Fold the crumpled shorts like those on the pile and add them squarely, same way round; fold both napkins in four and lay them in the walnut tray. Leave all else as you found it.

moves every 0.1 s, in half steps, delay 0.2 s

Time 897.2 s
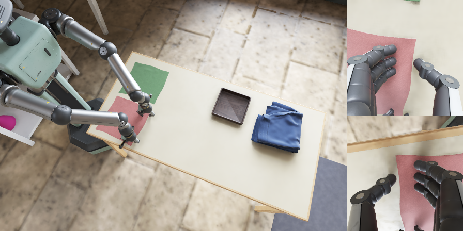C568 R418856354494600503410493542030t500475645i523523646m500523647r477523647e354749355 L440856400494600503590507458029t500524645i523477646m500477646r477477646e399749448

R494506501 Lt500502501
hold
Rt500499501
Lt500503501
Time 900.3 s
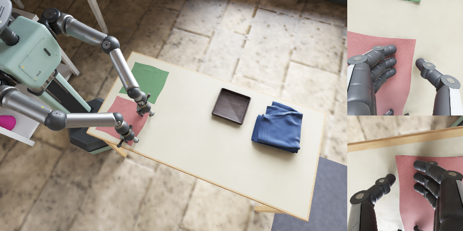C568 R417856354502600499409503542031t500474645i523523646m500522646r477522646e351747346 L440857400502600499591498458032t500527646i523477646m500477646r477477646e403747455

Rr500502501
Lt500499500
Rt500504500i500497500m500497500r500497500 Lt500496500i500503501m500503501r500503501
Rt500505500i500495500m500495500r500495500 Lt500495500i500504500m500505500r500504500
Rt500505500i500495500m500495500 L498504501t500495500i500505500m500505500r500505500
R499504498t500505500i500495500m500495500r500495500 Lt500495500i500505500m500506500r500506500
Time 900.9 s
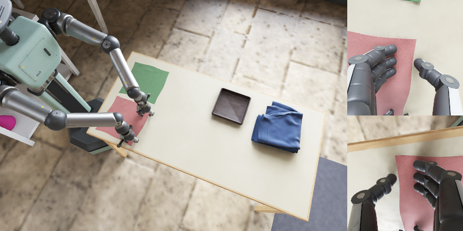C568 R417856354502600499409503542027t500477645i523522647m500521647r477521646e351747347 L440856400502600499591498458027t500524645i523478647m500479647r477478647e403747456

Rt500505500i500496500m500495500r500496500 Lt500495500i500504500m500505500r500505500
Rt500505500i500496500m500496500r500496500 L501502502t500495500i500504500m500505500r500505500
Rt500505500i500496500m500496500r500496500 Lt500495500i500504500m500505500r500505500
Rt500505500i500496501m500496501r500496501 Lt500495500i500504500m500505500r500505500
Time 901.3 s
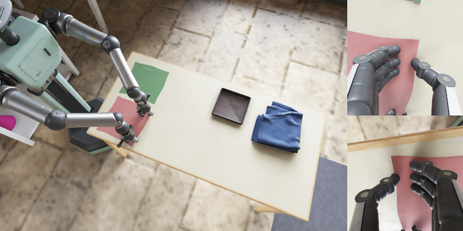C568 R417857354502600499409503542015t500483645i523516646m500515646r477515646e351747347 L440857400502600499591498458015t500518645i523484646m500485646r477485647e403747456

Rt500505500i500496501m500496501r500496501 Lt500495500i500504501m500504500r500505500
Rt500505500i500496500m500496500r500496500 L498504501t500495500i500504501m500505500r500505500
Rt500505500i500495500m500494500r500495500 Lt500495500i500504500m500505500r500505500
Rt500506500i500495500r500495500 Lt500494500i500504500m500505500r500505500
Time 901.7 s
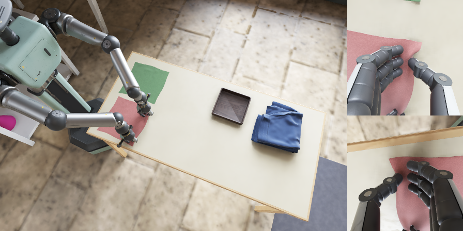C568 R417856354502600498409503542006t500488645i523511647m500511647r477511647e351747346 L440857400502600499591498458005t500513645i523489646m500490647r477490647e403747456

Rt500506500i500495500m500499500r500495500 Lt500494500i500504501m500505500r500505500
Rt500507499i500495500r500495500 Lt500499499i500504500m500501499r500505499
Rt500506500i500495500r500495500 Li500505500r500505500
Rt500505498i500498499m500497499r500498499 L498504504i500506500
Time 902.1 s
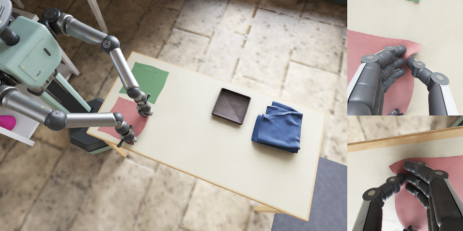C568 R417856354503600498409503542000t500493646i523506647m500508647r477505647e351747346 L440856400502600499591497458001t500511646i523493647m500492648r477496647e403747456

Rt500513493i500493497m500490497r500494497 Lt500493497i500502499m500504499r500501499
Rt500521487i500489494m500485494r500489494 Lt500484493i500505497m500509497r500505497
Rt500522486i500489495m500484494r500489495 L499504503t500476488i500508495m500513495r500509495
R496504500 Lt500477488i500508495m500515494r500509495
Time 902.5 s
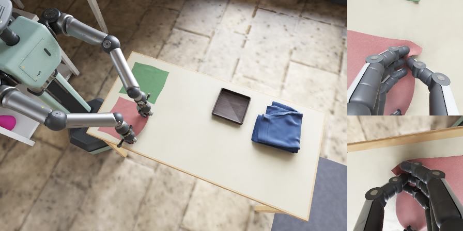C568 R418857354503600498409503542000t500498644i523500645m500508647r477500645e351747346 L440857400502600499591497458001t500510645i523498646m500491647r477499646e403747456

Rt500519488 Lt500481489
hold
L498504504m500517493
Ri500501500 Li500501500
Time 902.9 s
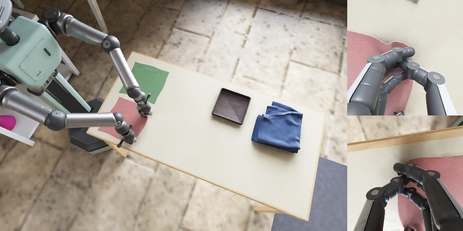C568 R418856354503600498409503542000t500500643i523491641m500511648r477491641e351746346 L440856400502600498591497458000t500498640i523506641m500490648r477507642e403747456

R494504501
hold
Lt500488493
L496504505
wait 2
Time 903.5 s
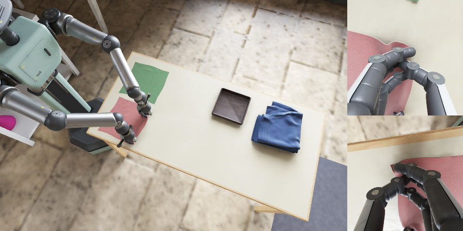C568 R418856354503600498409503542000t500501643i523492641m500511648r477491641e351746346 L440856400502600498591497458000t500498640i523507641m500489648r477508641e403747456

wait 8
R494500501 L496498505
R492492502499500498500 L493490504499500498500
R492482502500500496500m500481492 L493480504498500497500r500501500
R493470504499500494500i500499500 L493472504499500494500t500489493m500519491
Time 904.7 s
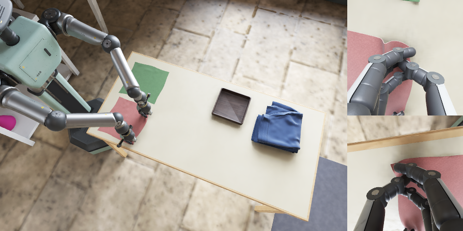C568 R417856354503600498409503542000t500501642i523492641m500512648r477491641e350746346 L440856400502600499591497458000t500497640i523507641m500488649r477509641e404746456

R490466504 L491468505499500494500i500501500
R490470504498500497500 L490468504498500497500m500520491
R494476501498500497500t500492503i500513506m500493498r500513506 L495476503498500497500t500497498i500496502m500515494r500494502
R497484502 L496484500t500498500i500495503m500514495r500493503
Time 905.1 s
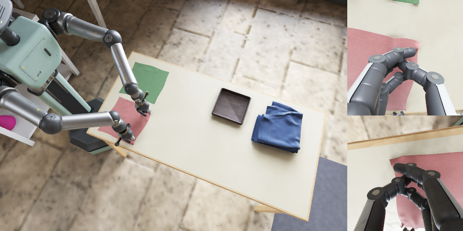C568 R416850355506600497410507542000t500502642i523491641m500513649r477491641e348742341 L439850401506600497590493458000t500496639i523508641m500488649r477509641e406742461

R497492502501500497500 L497492502t500498500i500495503
Rt500501499i500502500m500492497r500503500 Lt500501500i500496502m500512496r500496502
R497498499500500500500t500504498m500492497r500499499 Lt500505502i500494503m500508497r500494503
Rt500502499i500499500m500494498r500500499 Lt500508503i500494503m500506498r500494503
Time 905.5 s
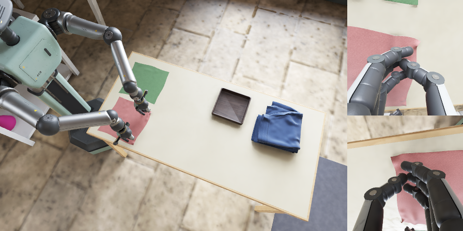C568 R416848355508600497410509542000t500495645i523503646m500510648r477503646e347739338 L439847401507600496590492458000t500499641i523503644m500488649r477503643e407739464

Ri500501501m500495498r500501501 Lt500505502i500496502r500496502
Rt500501500r500501501
Lm500505498
Rt500501500 L497498499t500501500
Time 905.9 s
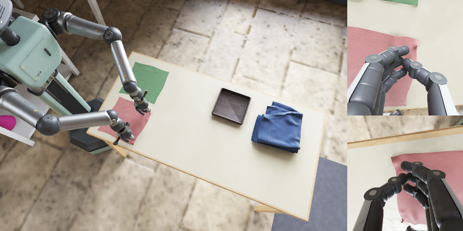C568 R416848355508600497410508542000t500495644i523503646m500509648r477503646e347739338 L439847401507600496590492458000t500504643i523498646m500491649r477498646e407739464

hold
Rt500500499m500496498
hold
hold
Rt500502499m500495498
Ri500500499
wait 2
R490498506m500496498 L490498506
R480498510501500502500t500494500i500508501m500503499r500507500 L482498513t500508502i500493501m500497499r500492501
